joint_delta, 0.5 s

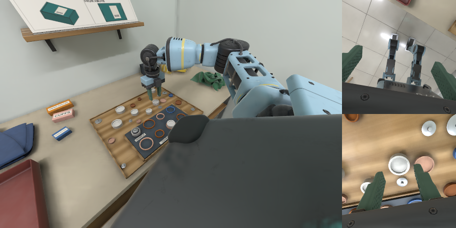R joints 134 70 -105 93 -86 86 -141, 512 -465 64, 1 1 -100, -29 -96 -1, 46. L joints 156 34 -78 115 130 -104 89, 344 123 320, 0 0 -100, 0 -100 0, 110. Torso joints 335. Base. Head -60 45. Camera 178 -70 437, 36 -61 -71, -86 -51 0

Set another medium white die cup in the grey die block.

R498495452499498449500500 L502499501498502498500500 T498 E500500
